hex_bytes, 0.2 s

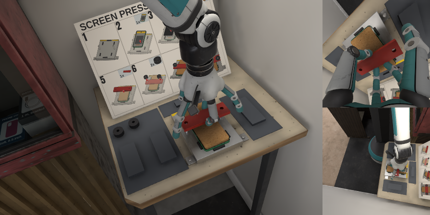R 27 505 451, 0 100 0, -35 0 94, 41, tips 0 -29 146, 90 -29 144, 16 23 146, -16 23 146, -89 -29 145. Camera 575, -12 71 69, 99 17 0

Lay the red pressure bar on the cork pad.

804802862800800800D60800800800800800800800800800800800800800800800
